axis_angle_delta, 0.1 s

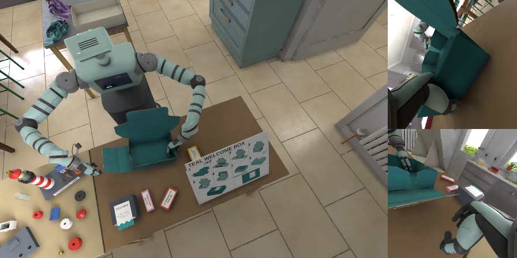R 595 -187 864, -19 28 -94, 88 47 -4, 15, tips 14 20 91, 14 59 92, 5 36 63. L 603 218 796, 32 -15 -94, -6 98 -18, 5, tips 13 -33 102, 18 -50 104, 3 -52 105. Base. Camera 1029 251 1878, -44 10 -89, 29 96 -4

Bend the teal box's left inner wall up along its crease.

right position: 0.1 0.3 -0.1; rotation: -0.49 0.85 0.19 0.1; gripper: 1.5; thumb: 0.0 0.0 0.0; index: 0.0 0.1 0.0; middle: 0.0 0.0 0.0
left position: 0.1 0.3 -1.0; rotation: 0.95 0.32 -0.03 0.4; gripper: 0.0; thumb: 0.2 -0.8 -0.3; index: 0.0 0.7 -0.2; middle: 0.0 0.3 -0.2
base: 0.0 0.0 0.0
